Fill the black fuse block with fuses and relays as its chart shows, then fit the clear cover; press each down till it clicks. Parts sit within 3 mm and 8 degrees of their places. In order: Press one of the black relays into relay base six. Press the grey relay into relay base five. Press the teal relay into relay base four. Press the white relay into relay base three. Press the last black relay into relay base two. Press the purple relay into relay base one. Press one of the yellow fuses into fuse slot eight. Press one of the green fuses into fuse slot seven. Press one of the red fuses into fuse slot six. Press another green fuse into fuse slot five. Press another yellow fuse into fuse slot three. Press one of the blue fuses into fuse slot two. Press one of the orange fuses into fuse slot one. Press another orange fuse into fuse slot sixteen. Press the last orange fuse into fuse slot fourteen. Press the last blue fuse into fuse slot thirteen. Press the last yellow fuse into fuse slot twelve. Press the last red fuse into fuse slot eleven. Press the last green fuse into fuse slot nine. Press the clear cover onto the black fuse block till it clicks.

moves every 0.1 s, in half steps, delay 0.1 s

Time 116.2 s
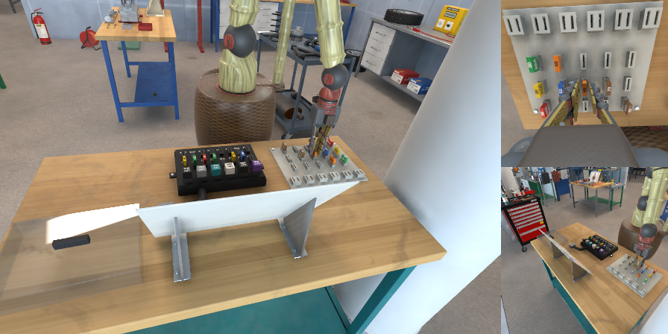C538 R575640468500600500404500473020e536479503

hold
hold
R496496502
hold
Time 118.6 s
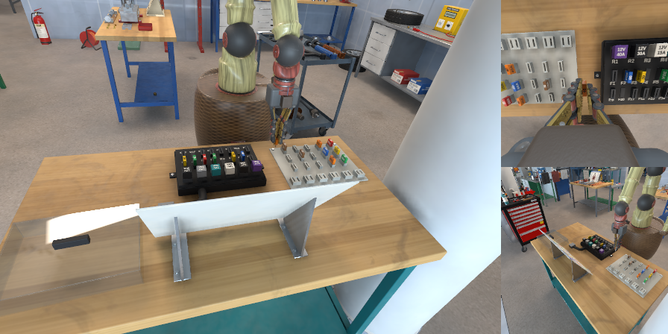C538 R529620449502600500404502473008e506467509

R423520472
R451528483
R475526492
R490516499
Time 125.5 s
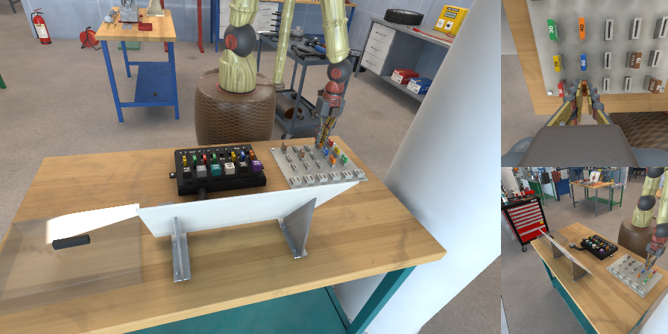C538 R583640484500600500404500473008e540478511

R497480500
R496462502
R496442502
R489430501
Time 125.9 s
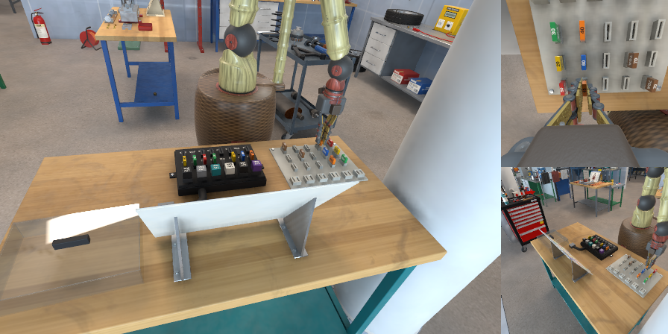C538 R583635484500600500404500473008e535474514

R468428494
R442436484
R417456473
R400478468
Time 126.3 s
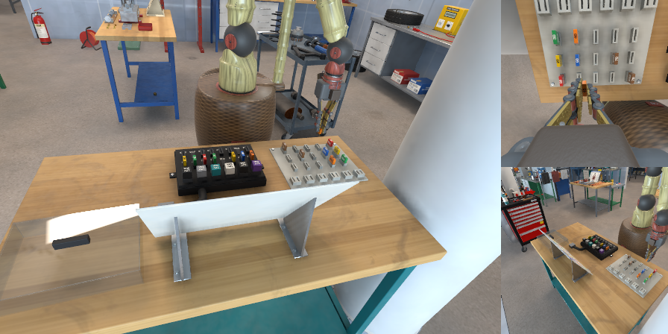C538 R576621481501600500404501473008e521467519

R393494467
R393498467
R392498469
R392498469
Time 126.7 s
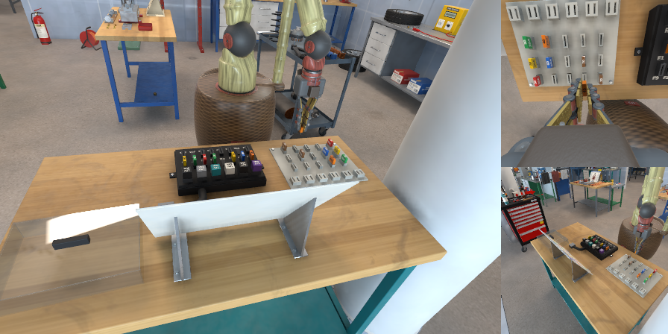C538 R554620474502600501404502473008e511465520

R390498467
R390500467
R392500466
R392498466498500506500
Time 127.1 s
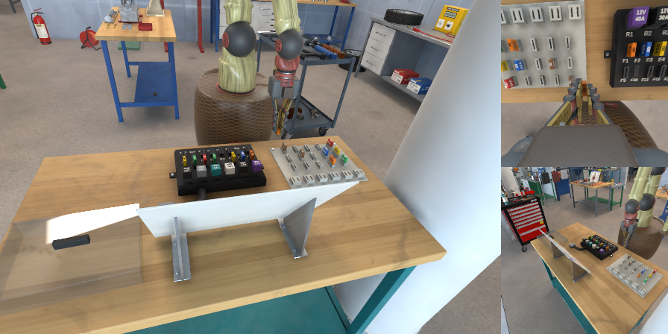C538 R532620467502600501404503473008e504464520

R390498467
R392498469
R392498469
R392498466
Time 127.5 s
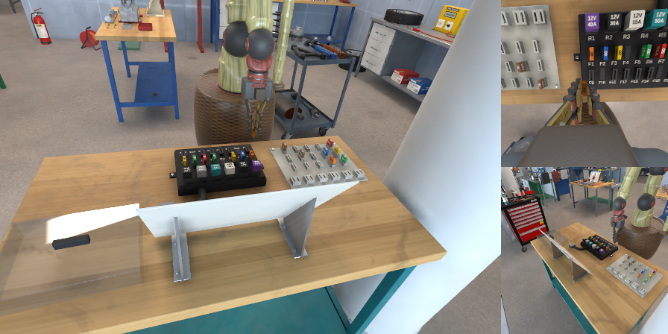C538 R510620459502600500404502473008e498464518

R390498467
R390498467
R392498469
R393500467
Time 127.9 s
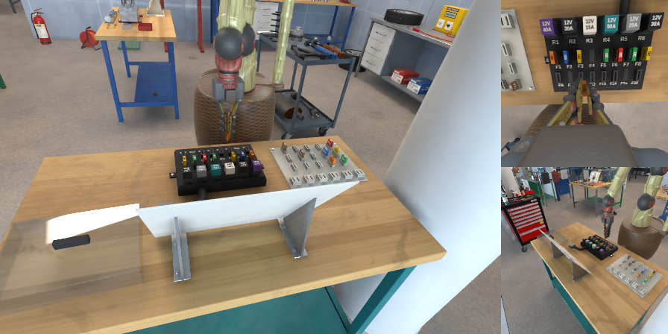C538 R488620452502600500404502473008e492466513

R393500467
R395502469
R407510472
R425520479
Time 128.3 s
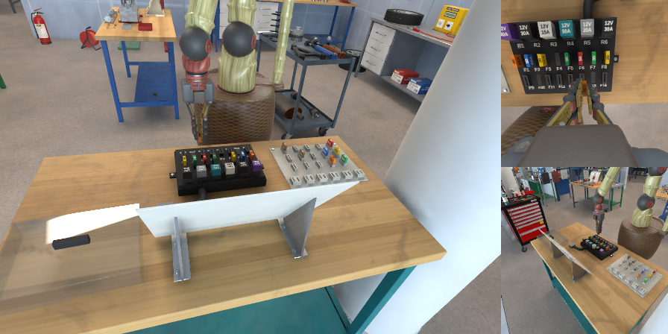C538 R466620444502600500404502473008e484468505

R454526489
R480526496
R494516500
hold
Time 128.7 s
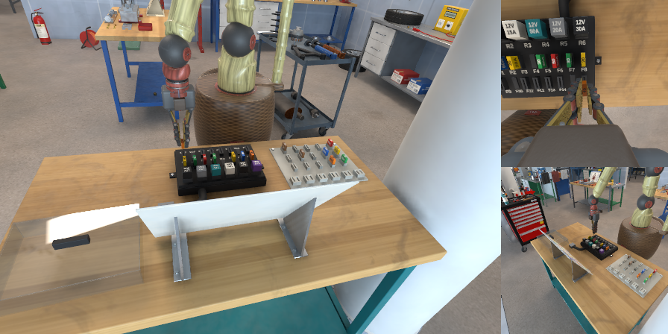C538 R457626442501600500404501473008e480471499

hold
R502498501
hold
hold
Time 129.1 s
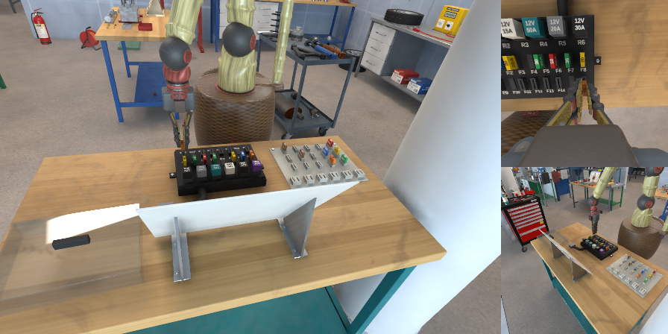C538 R457626442501600500404500473008e480472499

R504498501
hold
hold
hold
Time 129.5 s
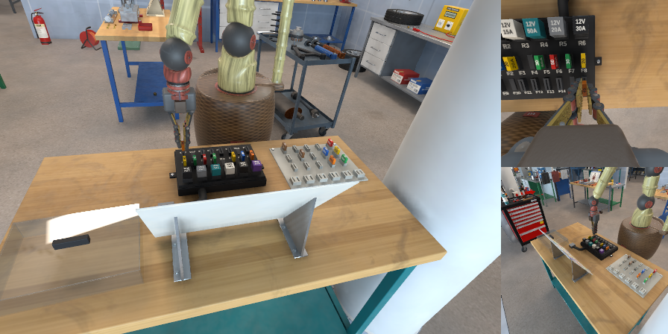C538 R458627442501600500404500473008e480472499

R500500500
R500506500
R502510501
R502512501
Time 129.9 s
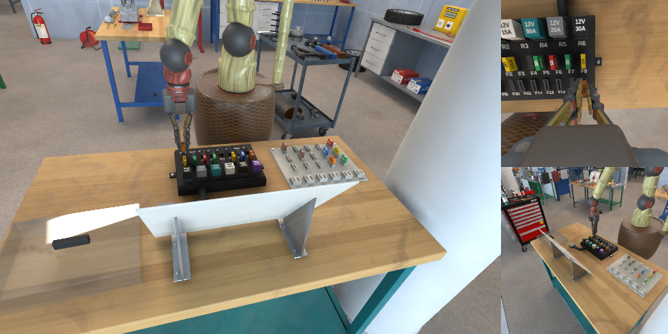C538 R458628441501600500404501473008e480472498

R500514503
R500518503
R502522501
R502524501
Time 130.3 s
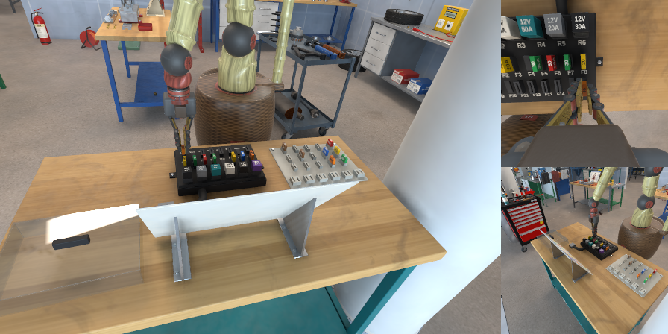C538 R458631441500600500404501473008e479474495

hold
R500512503
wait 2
R500504503
R502498501500500500512
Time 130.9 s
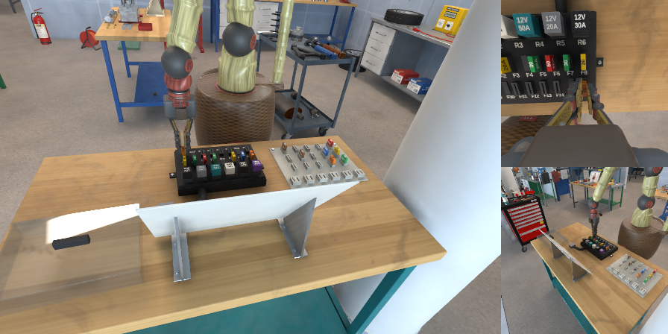C538 R458632441500600500404500473008e479474495

R502496501
hold
hold
hold
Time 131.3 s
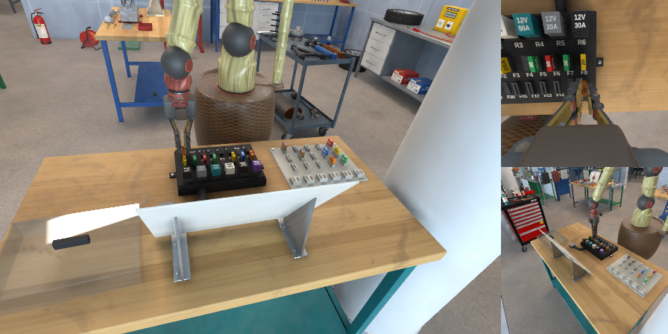C538 R458632441500600500404500473011e479474495

R500496503
hold
hold
R500494503
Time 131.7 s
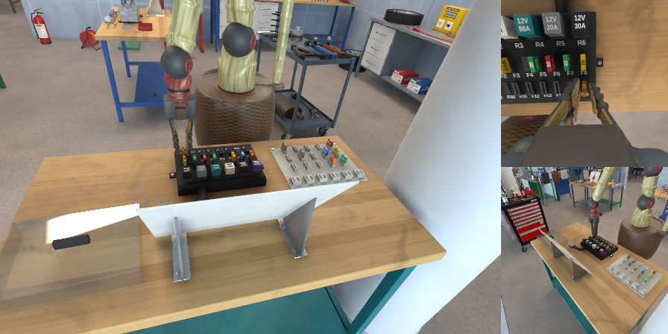C538 R458632441500600500404500473020e479474495

R500480503
R506464502
R523456504
R546458508
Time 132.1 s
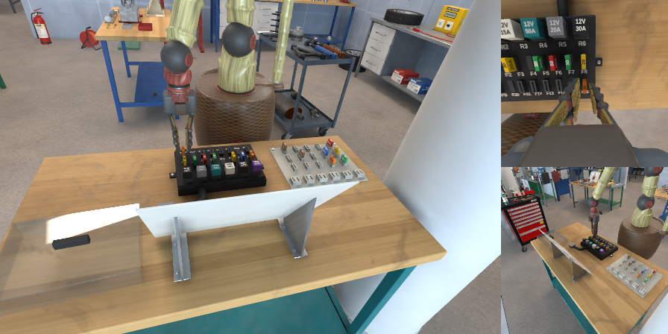C538 R460626442500600500404500473020e481471500

R577470509
R603486513
R614496515
R614500515
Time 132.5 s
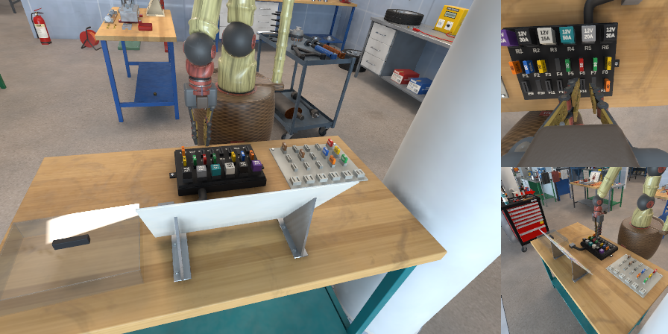C538 R479622444499600500404499473020e490468505

R614502515
R613500514
R614500515
R614500515
